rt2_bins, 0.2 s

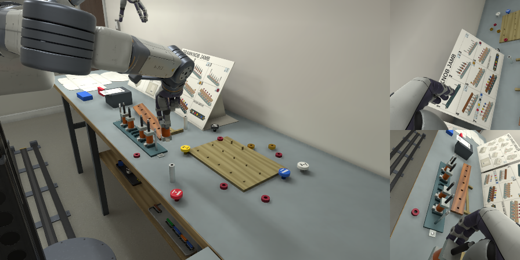R 414 -278 171, 0 -1 -100, 14 99 -1, 25, tips 15 26 124, 24 66 126, 6 66 125, -10 43 56, -22 42 51. L 511 377 432, 0 0 -100, -77 64 0, 96, tips 15 12 123, 21 -106 124, 4 -106 125, -13 -107 122, -28 -104 102. Base. Camera 148 -1027 509, 40 81 -42, 90 -44 -1

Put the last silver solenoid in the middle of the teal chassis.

0 126 154 133 128 128 99 229 128 128 128 128 128 128 128 128 128 128 128 128 128 128 128 128 128 128 128 128 128 0 128 128 128 128 128 128 128 128 128 128 128 128 128 128 128 128 128 128
